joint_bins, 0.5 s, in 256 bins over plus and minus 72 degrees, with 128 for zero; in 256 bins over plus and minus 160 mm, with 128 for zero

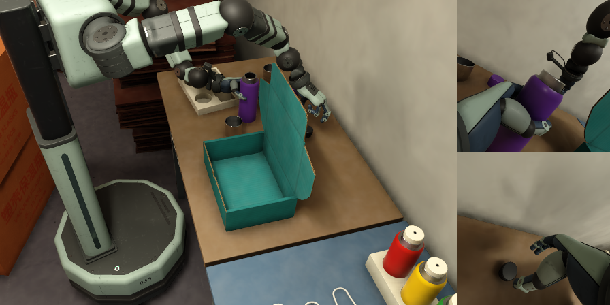R joints 105 17 28 68 55 1 23, 613 -343 831, 1 0 -100, 51 -86 0, 60, tips 12 3 105, 20 76 106, 5 76 105, -8 34 55. L joints 65 4 50 75 -49 25 -18, 488 -184 845, 5 -100 -8, -100 -5 -1, 43, tips 14 -12 104, 17 -68 105, 4 -67 105, -11 -69 102. Torso joints 715. Base. Camera -126 -1094 1673, 36 61 -71, 87 -50 1

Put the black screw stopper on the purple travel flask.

116 125 127 121 123 131 131 175 128 131 128 128 125 128 128 124 127 128 128 128 128 128 128 128 128 128 128 90 128 128 128 128 128 128 128 128 128 128 128 128 128 128 128 128
